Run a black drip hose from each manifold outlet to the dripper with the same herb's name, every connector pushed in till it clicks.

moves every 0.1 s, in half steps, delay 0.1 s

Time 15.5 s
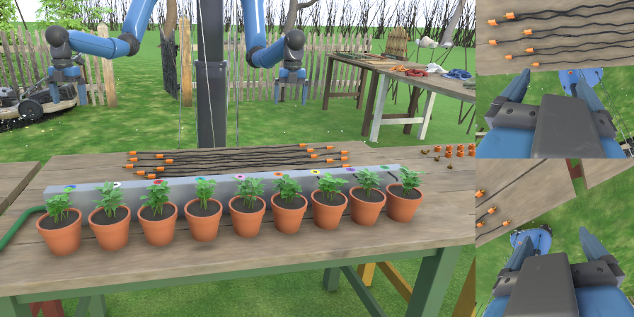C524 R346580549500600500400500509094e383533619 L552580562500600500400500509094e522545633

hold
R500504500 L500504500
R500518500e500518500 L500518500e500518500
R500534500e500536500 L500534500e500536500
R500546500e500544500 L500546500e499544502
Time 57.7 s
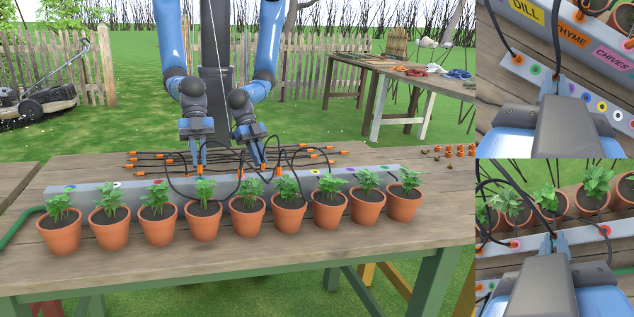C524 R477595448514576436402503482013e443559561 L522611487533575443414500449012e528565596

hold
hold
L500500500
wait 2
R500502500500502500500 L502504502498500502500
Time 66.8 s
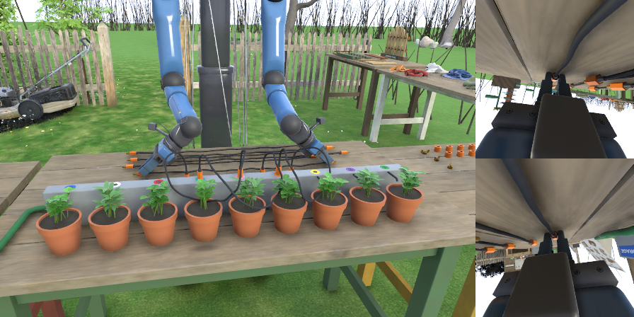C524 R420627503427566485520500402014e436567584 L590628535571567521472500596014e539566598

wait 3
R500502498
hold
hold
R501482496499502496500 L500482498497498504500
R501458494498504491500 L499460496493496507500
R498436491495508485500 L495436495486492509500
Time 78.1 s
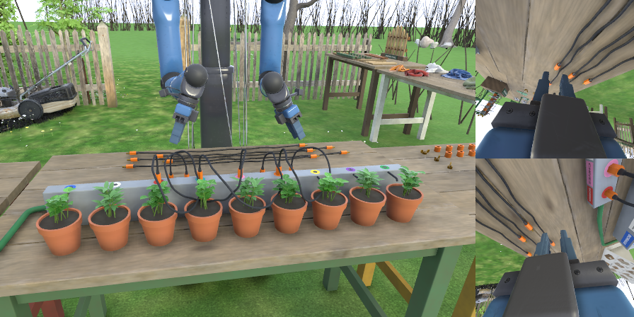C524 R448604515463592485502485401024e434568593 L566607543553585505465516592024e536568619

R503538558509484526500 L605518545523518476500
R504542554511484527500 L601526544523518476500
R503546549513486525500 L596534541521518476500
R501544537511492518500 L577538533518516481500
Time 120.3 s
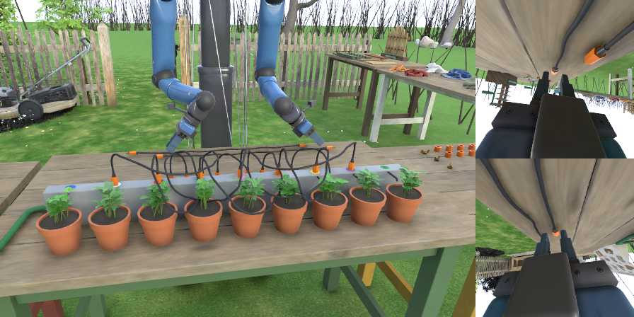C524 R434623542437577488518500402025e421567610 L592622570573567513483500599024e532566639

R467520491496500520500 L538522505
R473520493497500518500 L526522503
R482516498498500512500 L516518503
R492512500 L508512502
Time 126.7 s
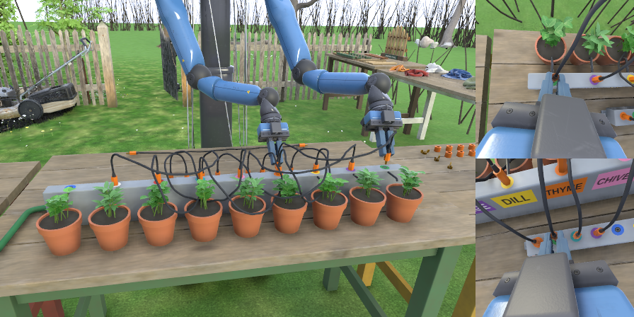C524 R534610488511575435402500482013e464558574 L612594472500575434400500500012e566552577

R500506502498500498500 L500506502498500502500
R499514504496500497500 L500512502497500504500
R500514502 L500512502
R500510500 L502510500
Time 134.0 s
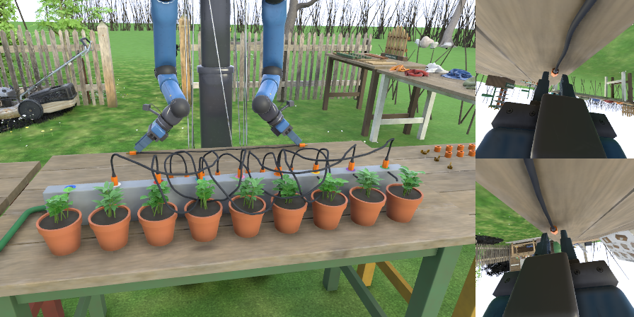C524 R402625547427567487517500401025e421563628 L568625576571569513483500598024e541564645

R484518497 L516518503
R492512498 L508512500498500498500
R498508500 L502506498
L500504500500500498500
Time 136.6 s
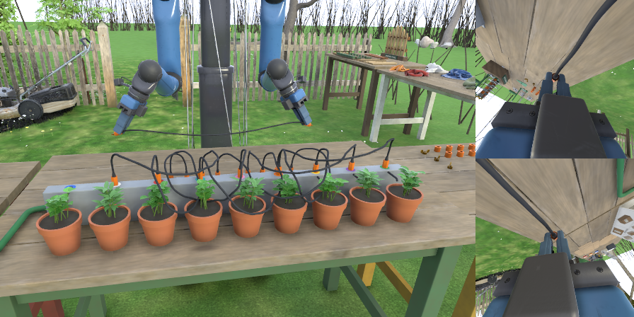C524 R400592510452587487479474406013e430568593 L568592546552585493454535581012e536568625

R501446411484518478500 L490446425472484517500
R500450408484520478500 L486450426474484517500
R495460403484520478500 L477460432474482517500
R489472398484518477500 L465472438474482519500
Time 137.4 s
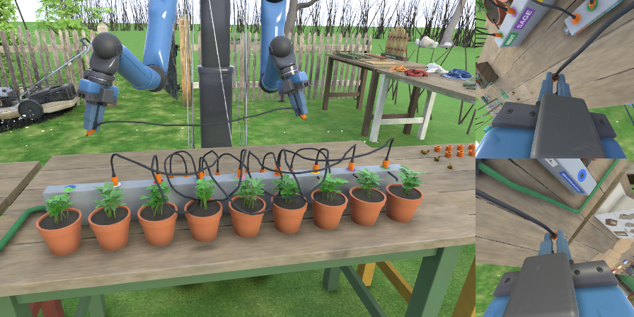C524 R396578466478595476442468425013e422554552 L554578517531590471423542548012e536566602

R489490402482518478500 L443490446481482523500
R492492415482520476500 L432492450483480523500
R499496443480522476500 L419494458483478523500
R506500471480522476500 L405498467482480521500
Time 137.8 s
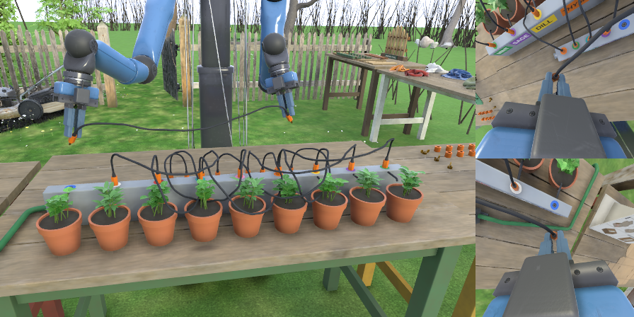C524 R395576447490594466426470439013e417546541 L539576505521590463410533530012e534565595

R511504488482522476500 L399500474482480521500
R511504494483520474500 L397500476482478521500
R511504494483520474500 L397502474482478519500
R508506491482522476500 L401508474482478519500
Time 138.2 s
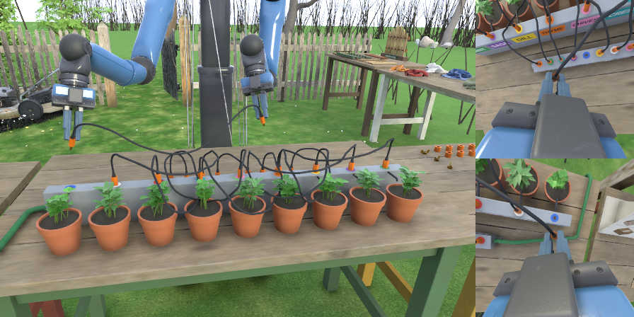C524 R397576445502589454413479456013e416549545 L515577499515587453403522510012e528564593

R501514486482522476500 L412528479480478519500
R494522480482520476500 L427548486476478518500
R490532478482520476500 L449572492474480517500
R491540474482520476500 L467590491477482516500
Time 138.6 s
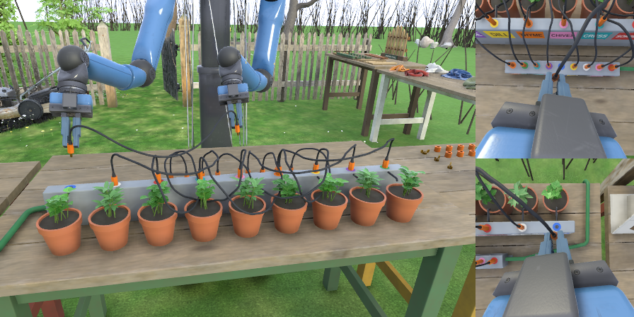C524 R396582440509581442404492474013e415551549 L499587495513580442401509491012e526565598

R495544475487516481500 L485598485483484513500
R499544475492510488500 L499596475488490510500
R500538478 L508574461493496505500
R501532484498502500500 L512548451
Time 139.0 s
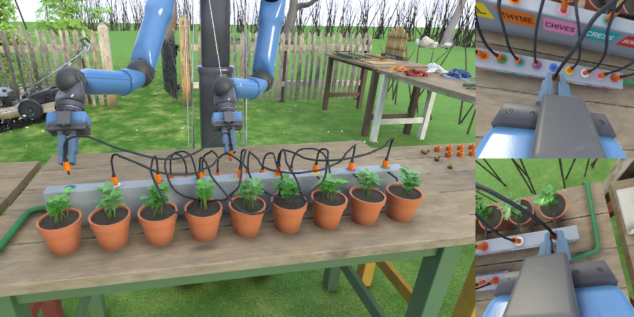C524 R395591435512576436402500482013e414551548 L497607490512575435402500482012e526565599

R502522490 L510526457
R503512496 L510512471
R502504498 L507504485
hold
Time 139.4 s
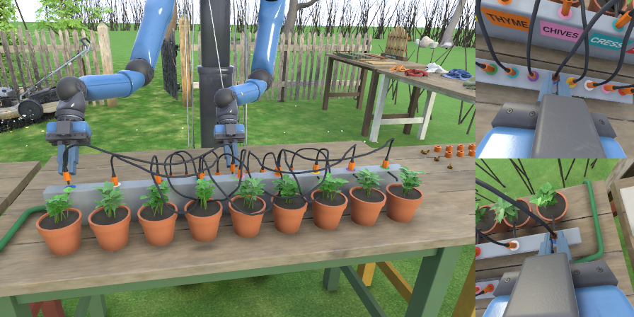C524 R396595433511575435402500483013e414550547 L499611482512575435402500482012e525564593

hold
L500500500
hold
hold
R500504502500500498500 L500504502498500500500
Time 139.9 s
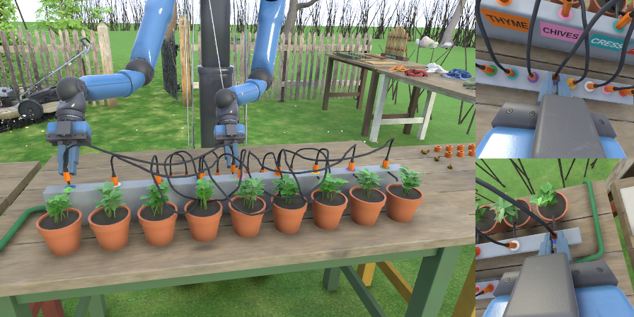C524 R396595433511576435402500483013e414550547 L499611482512575435402500482012e525563593

R500508502 L502510502496500499500
R500508502 L502510502
R500508500 L500508502
R500510500 L500510500
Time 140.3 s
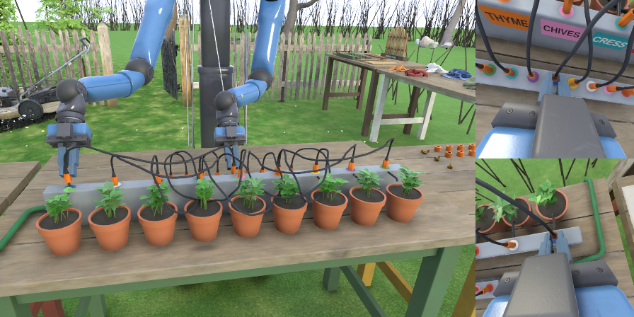C524 R396597434512576436402500482013e414550547 L499613483512574434402500482012e525564594

R500512500 L500514500
R500528502504500501500 L500526502504500501500
R500548502508500500500 L502540502508498500500
R501562504512498500500 L504552503512498500500
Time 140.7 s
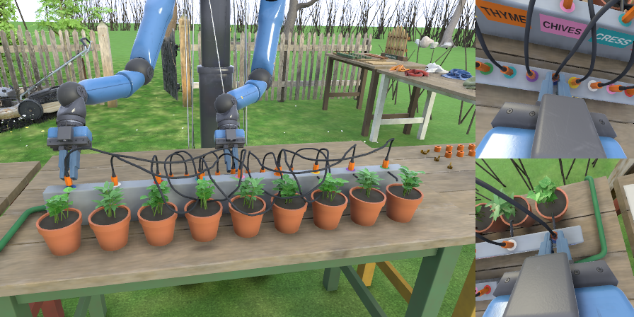C524 R396599433512576436402501482013e413550547 L499615483512574434402500482012e525563593

R501574504516498501500 L505564505516500499500
R503570505518500500500 L505558505
R503566505516500499500 L505554505
R502546502512500500500 L504536503510500500500
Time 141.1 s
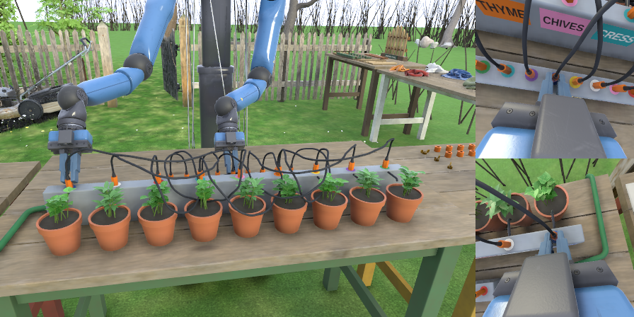C524 R396601434512575435402500482013e413547544 L499617483512574434402500482012e524562591

R500522502506500499500 L502518500504500499500
R500508500502500498500 L502504500502500498500
R500496500500500500500 L500496500500500500500
R500494500 L500494500
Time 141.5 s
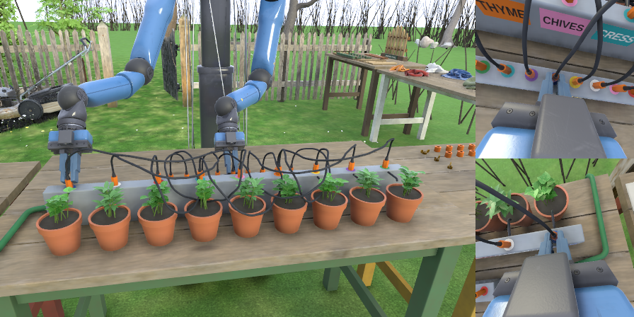C524 R396601434512575435402501482013e413551547 L499617483512574434402500482012e525564594

L500492500
hold
hold
R500500502 L500500500
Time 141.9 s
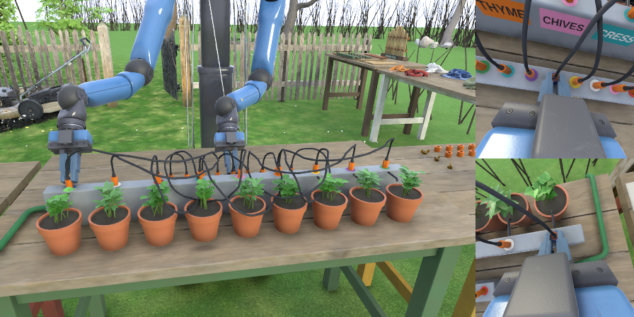C524 R396601434512576436402501482013e413550547 L499617483512574434402500482012e525564594

R500506502498500500512 L500506500498500500512
R500504500 L500504500
R500502500 L500502500
L500500500
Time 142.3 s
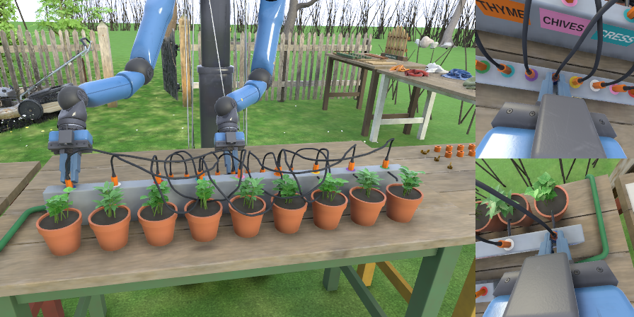C524 R396601434512575435402501482013e413550547 L499617483512574434402500482024e525564594

R500500502 L500498502
R498492508 L501496506
R497484514 L499492514
R498472522 L495484524
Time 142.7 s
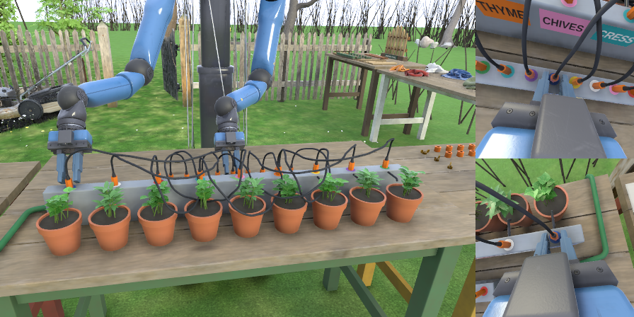C524 R395600434512575435402501482025e414551549 L499616483512574434402500482024e525564595

R497456526 L493478535
R495436526 L493470546
R493422525502500500500 L494460552
R488430540504500501500 L498446551504500501500
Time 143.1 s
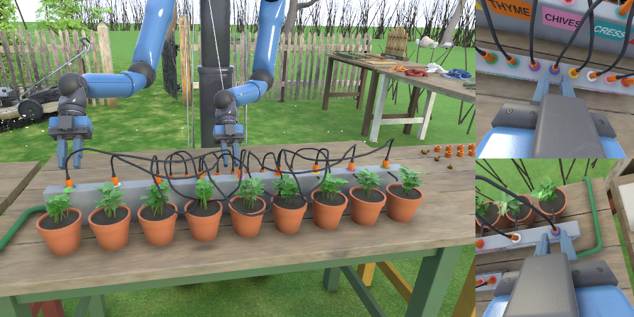C524 R394588440512575435402500482025e414554553 L497610492512574434402500482024e528566603

R483450558508500502500 L503436547508500502500
R475476575512500502500 L504436542512500502500
R469494586516500501500 L505440536516500503500
R468502590518500502500 L508442534518500503500
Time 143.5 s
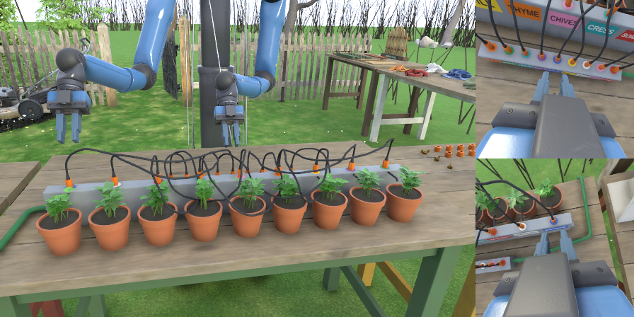C524 R391579451511579439402500483025e413556558 L498598501511577437402500482024e529567607

R469504588516500503500 L508442534516498501500
R472504582514498503500 L506446532514498501500
R475504575510498502500 L505452527510500502500
R481502557506500501500 L504460519506500501500
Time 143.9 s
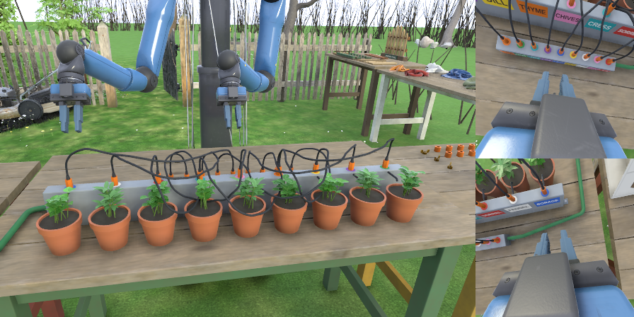C524 R383579472510586449402500482025e413561568 L499584509510585448402500482024e528567605

R486502540 L504472513
R492502519502500500500 L501486506
hold
hold
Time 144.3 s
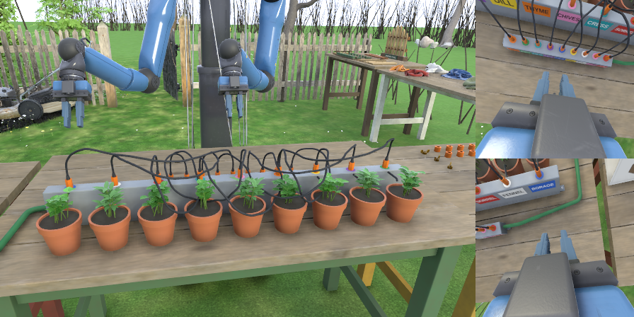C524 R381580480509587451402500482025e413562571 L500579512509586449402500482024e528566604

R500500500
hold
hold
hold
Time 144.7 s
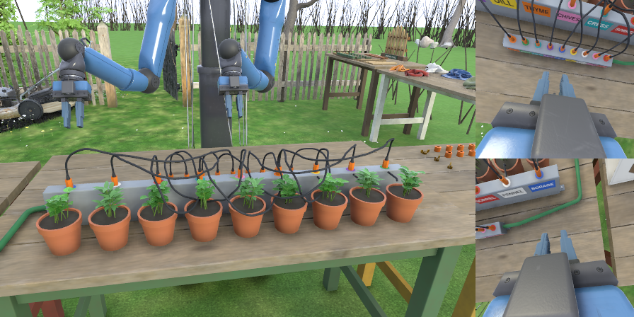C524 R381580480509587451402500482025e413562571 L500580512510586449402500482024e528566604

hold
hold
hold
hold
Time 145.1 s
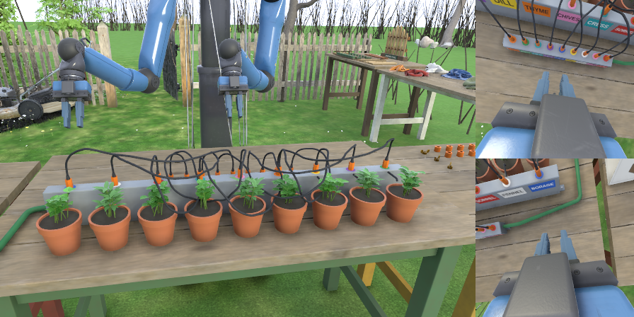C524 R381580480509587451402500482025e413562571 L500580512510586449402500482024e528566604

hold
hold
hold
hold
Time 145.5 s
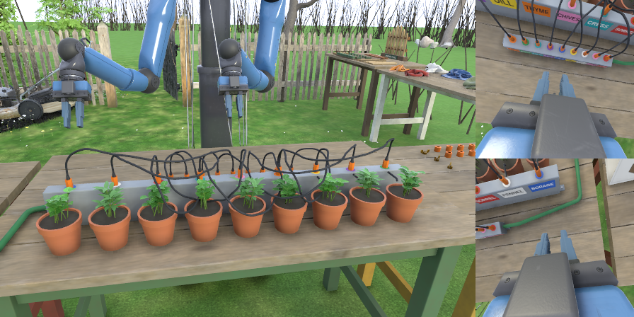C524 R381580480509587451402500482025e413562571 L500580512510586449402500482024e528566604

done
